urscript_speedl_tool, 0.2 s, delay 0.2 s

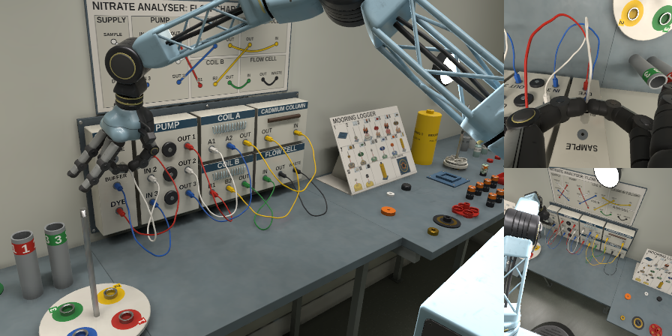R -292 387 943, -15 97 18, -75 1 -66, 0, tips 0 -14 158, 30 115 165, 0 8 160, -30 119 162. Base. Camera 652, 1 37 93, 100 -3 0

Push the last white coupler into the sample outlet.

speedl(in_tool([-0.008, -0.003, 0.002, 0.00, 0.00, 0.00]), a=5)
rq_move(255)
set_thumb([0.000, 0.000, 0.000])
set_index([0.000, 0.000, 0.000])
set_middle([0.000, 0.000, 0.000])
set_ring([0.000, 0.000, 0.000])
set_base([0.000, 0.000, 0.00])
